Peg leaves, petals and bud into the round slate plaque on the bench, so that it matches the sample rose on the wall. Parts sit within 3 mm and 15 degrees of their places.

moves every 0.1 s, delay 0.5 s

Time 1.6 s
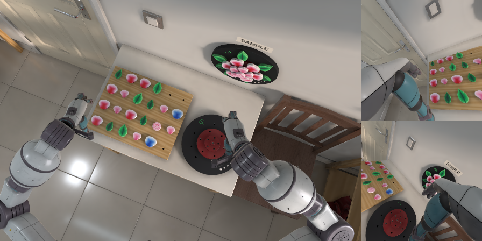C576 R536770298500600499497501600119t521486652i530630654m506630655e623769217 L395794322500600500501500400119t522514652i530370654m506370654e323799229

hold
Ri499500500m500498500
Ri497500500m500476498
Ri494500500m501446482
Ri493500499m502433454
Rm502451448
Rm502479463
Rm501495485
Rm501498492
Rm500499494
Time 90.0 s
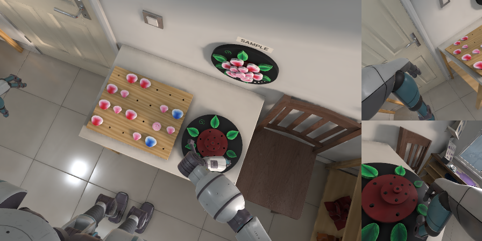C576 R530846278498600499600502500029t524524634i525593635m509554592e565753190 L316794341500600500464500407119t522514652i530370654m506370654e241676246

R437499525500489499500e477531548
R437500524500489499500e474530549
R437501523500489500500e471529549
R437500524500489500500e469526549
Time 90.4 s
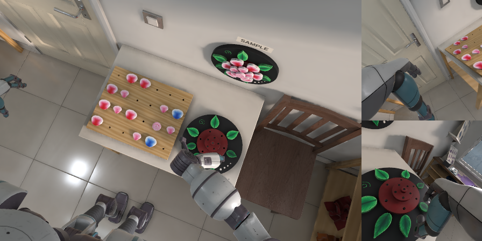C576 R522838280498600499600502505029t524524634i525593635m509554593e564755196 L316794341500600500464500407119t522514652i530370654m506370654e241676246

R437499524500489500500e469514556
R436499524500489501500e470500563
R437500524501489501500e468494565
R437500524501489500500e463495560
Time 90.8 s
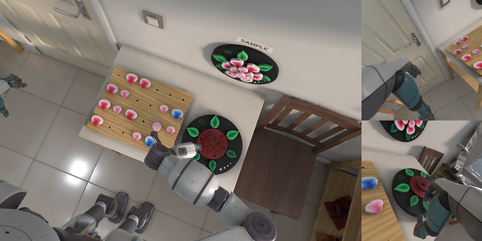C576 R496836290499600499598501520029t524524634i525593635m509554593e555768216 L316794342500600500464500407119t522514652i530370654m506370654e240676246

R437500523500489500500e458499553
R437498523500489501500e456502546
R437500522500489501500e454506539
R438499523500489501500e453505536
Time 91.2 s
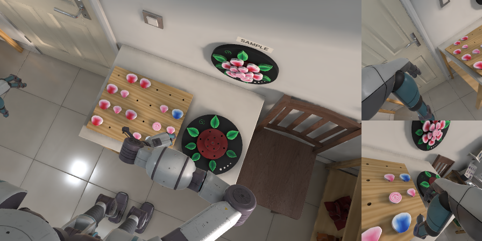C576 R469836300499600498593501536029t524524634i525593635m509554593e541774240 L316794341500600500464500407119t522514652i530370654m506370654e241676246

R438499524501489500500e452502533
R438501523501489500500e451501530
R439501522501489501500e452499527
R444503520501490501500e456498522
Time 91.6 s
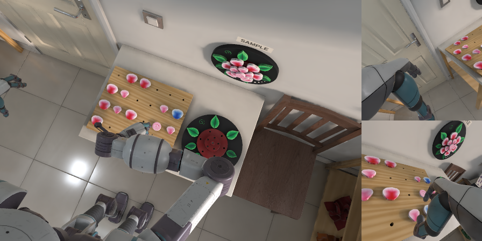C576 R438836311500600499585501553029t524524634i525593635m509554593e523773264 L315794342500600500464500407119t522514652i530370654m506370654e241676246

R454506517501492501500e463499516
R467509513501494501500
R482512507501496501500
R493510503
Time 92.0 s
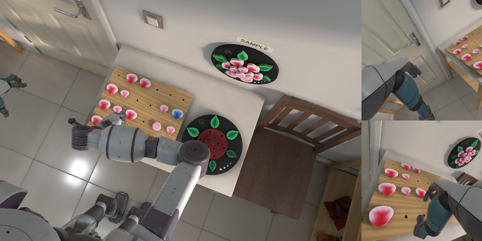C576 R411836321501600499575500566029t524524634i525593635m509554593e501775279 L316794341500600500464500407119t522514652i530370654m506370654e241676246

R499505501
R501502501
hold
hold
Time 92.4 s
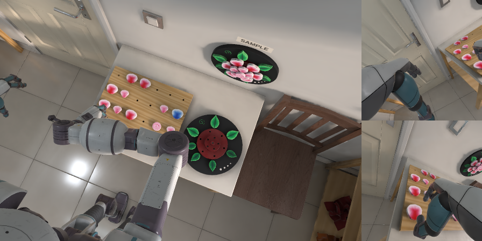C576 R391839329501600500567500575029t524524634i525593635m509554593e484774286 L315794341500600500464500407119t522514652i530370654m506370654e241676246

hold
R501505500499500500500
R502510501499501499500
R502511501
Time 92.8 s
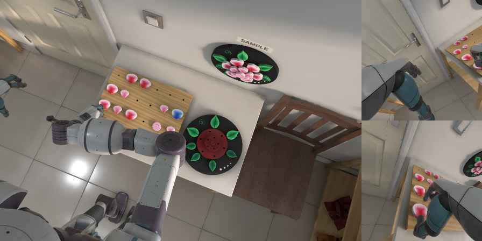C576 R389841330500600500565500576029t524524634i525593635m509554593e482776286 L316794341500600500464500407119t522514652i530370654m506370654e241676246

R500509500
R500507500
R500504500
hold
